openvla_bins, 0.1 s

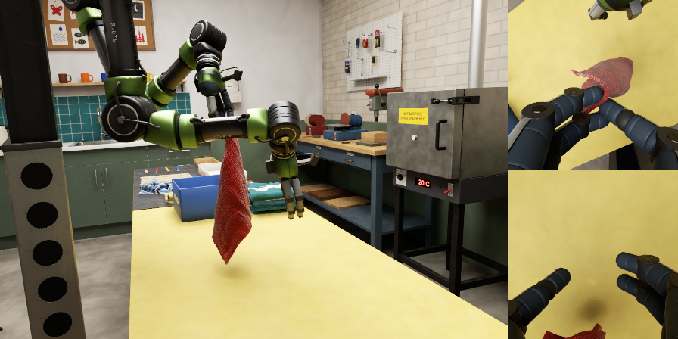R 96 99 957, 18 96 21, 13 19 -97, 44, tips 0 -31 146, 12 30 147, -12 30 146. L -73 -112 983, 30 92 24, -30 33 -90, 0, tips 0 14 142, 12 1 145, -12 9 141. Base. Camera 1227, -4 -98 -17

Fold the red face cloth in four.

128 128 128 128 128 128 89 128 128 128 128 128 128 128 128 128 128 136 133 130 136 131 1 128 128 128 128 128 128 128 128 128 128 128 128
